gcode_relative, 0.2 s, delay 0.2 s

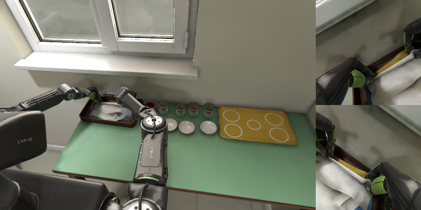R 684 56 44, 6 15 -99, 99 8 7, 0, tips 14 40 125, 24 51 126, 6 51 125, -10 42 58, -22 41 52. L 690 224 49, 12 -22 -97, -99 7 -14, 0, tips 14 -42 125, 25 -50 126, 4 -52 126, -10 -42 58, -21 -41 53. Base. Camera -38 -289 819, 68 15 -71, 17 -98 -5

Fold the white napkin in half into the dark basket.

T1 G91 G1 X2.4 Y-0.1 Z0.1 A0.0 B0.0 C0.0 S22.9
T1 M100 (index) -0.2 -0.8 -0.9
T1 M100 (ring) 0.0 0.3 2.2
T1 M100 (little) -0.2 -0.5 1.4
T2 G91 G1 X2.5 Y0.1 Z0.3 A0.0 B0.0 C0.0 S22.9
T2 M100 (thumb) -0.2 -1.1 0.1
T2 M100 (index) -0.4 -1.7 -0.2
T2 M100 (ring) 0.1 0.1 1.1
T2 M100 (little) -0.7 0.4 1.6
